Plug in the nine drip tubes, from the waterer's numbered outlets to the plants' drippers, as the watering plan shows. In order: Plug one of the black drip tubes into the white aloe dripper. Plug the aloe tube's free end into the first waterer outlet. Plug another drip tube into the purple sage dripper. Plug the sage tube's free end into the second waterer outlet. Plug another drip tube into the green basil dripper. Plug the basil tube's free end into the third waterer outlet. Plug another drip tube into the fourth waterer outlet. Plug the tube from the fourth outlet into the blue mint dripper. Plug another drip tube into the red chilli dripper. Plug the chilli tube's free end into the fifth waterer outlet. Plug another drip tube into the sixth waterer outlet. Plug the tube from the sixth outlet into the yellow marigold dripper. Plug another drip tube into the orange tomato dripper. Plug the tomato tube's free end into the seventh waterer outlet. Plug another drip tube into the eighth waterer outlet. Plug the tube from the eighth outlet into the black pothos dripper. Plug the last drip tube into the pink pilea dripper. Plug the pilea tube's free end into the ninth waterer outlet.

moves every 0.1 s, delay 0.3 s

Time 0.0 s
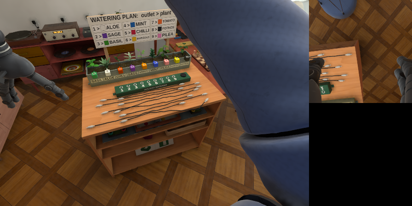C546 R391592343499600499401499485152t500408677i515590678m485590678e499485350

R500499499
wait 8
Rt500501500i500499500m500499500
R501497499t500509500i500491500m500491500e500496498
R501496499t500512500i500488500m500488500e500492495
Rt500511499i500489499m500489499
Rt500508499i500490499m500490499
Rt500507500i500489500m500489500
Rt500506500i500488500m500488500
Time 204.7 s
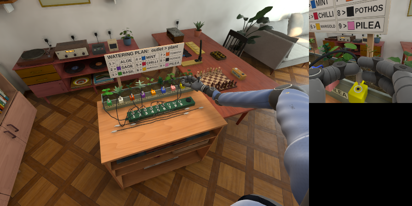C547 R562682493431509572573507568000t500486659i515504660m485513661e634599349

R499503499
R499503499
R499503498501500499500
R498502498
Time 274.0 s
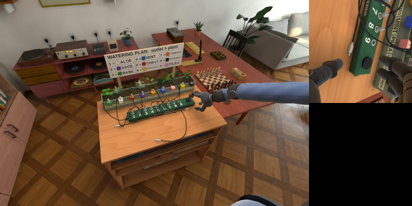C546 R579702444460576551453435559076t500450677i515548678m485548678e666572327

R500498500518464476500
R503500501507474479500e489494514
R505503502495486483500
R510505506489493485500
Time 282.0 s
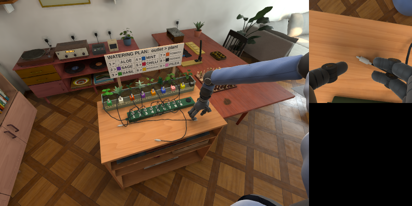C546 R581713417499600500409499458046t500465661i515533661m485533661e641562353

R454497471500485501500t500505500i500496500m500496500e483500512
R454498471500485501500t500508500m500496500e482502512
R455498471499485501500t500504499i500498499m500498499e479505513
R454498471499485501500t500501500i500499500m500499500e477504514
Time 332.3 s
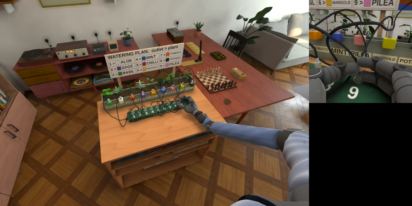C546 R556710463449507586586499551000t500486660i515503660m485511661e644631318

R500499497t500500497i500509499m500502498
Rt500491500i500517500m500509499
R501499497t500489501i500518501m500511500
R502498494t500489502
R504496491t500495499i500506500m500504500
R511492487t500500499
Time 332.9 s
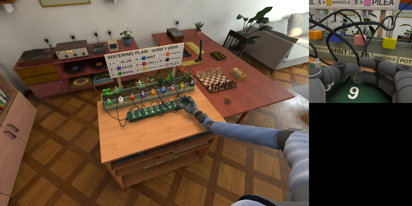C546 R556709462449507586586499551004t500485658i515510659m485513659e644631318

R518489484t500500499i500502500m500502500
R528482484t500491501i500510500m500510500
R532476484t500490500i500511500m500511500e527477486
R531470479e530472485
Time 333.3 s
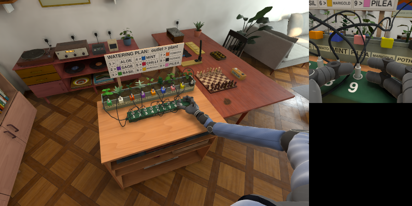C546 R558709459449508586586499551024t500475659i515522660m485522660e648630315

R524469474t500496500
R517472475
R512477479t500499500
R507484486
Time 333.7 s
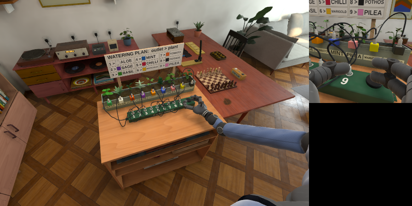C546 R571700452449508586586499551042t500467659i515532660m485531660e659620309

R504490491
hold
R500498498
hold
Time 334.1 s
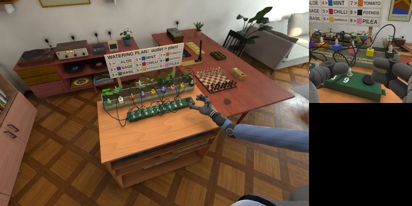C546 R577690443449508586586498551045t500465659i515533660m485533660e669611302

hold
hold
hold
hold
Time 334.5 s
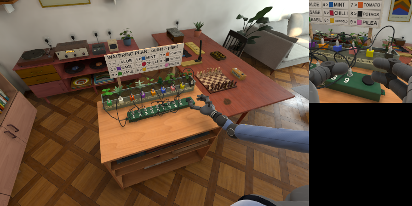C546 R577690442449507586586499551045t500465659i515533660m485533660e669611301

hold
hold
hold
hold
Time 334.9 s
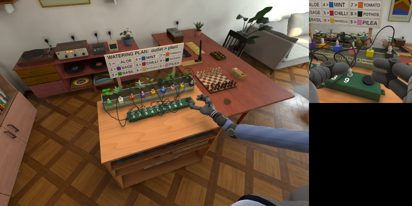C546 R577690442449507586586499551045t500465659i515533660m485533660e669611301

hold
hold
hold
hold
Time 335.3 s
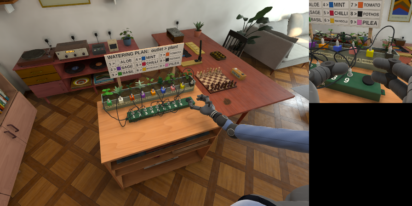C546 R577690442449507586586499551045t500465659i515533660m485533660e669611301

done
